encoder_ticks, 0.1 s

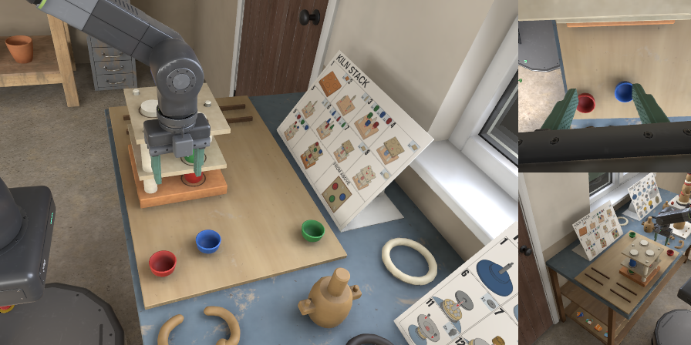R joints -6 21 103 0 57 86, 444 -23 182, 0 0 -100, 99 17 0, 69. Torso joints 445. Base. Camera 386 -615 724, 27 70 -66, 96 -25 13
1978,2282,3216,2051,2692,3032,69,445,0,0,2048

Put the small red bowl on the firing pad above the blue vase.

2045,2308,3263,2047,2619,2967,69,445,0,0,2048
